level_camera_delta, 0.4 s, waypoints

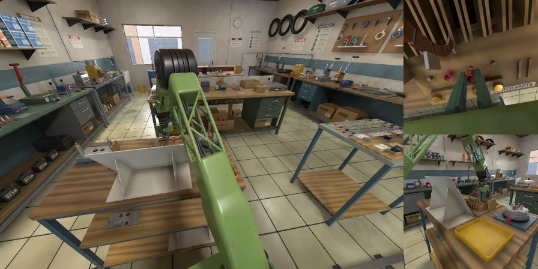R -265 584 835, 0 100 0, -99 0 -16, 17. Base. Head -22 32. Camera 623, 0 54 84, 100 0 0

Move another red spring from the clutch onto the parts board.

R500517500500500500493 B500500500
